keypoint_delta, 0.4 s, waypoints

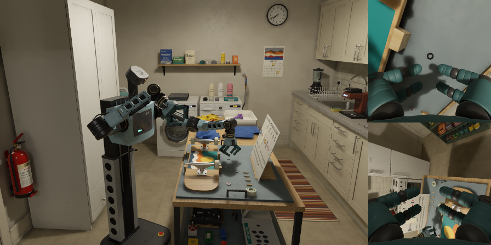R 0 346 1257, 70 61 -38, -67 74 -5, 30, tips 19 -23 109, 19 23 109, -19 23 109, -19 -23 109. L 296 690 1674, 4 100 3, 92 -4 39, 24, tips 19 20 109, 19 -20 109, -19 -20 109, -19 20 109. Base. Camera 738, 0 26 96, 100 1 0

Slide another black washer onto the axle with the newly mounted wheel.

R500500500503497500497503500t500500500i500500500m500500501r500500500 L504507502495502498488499491t500499499i500500500m500501500r500499500 B500500500
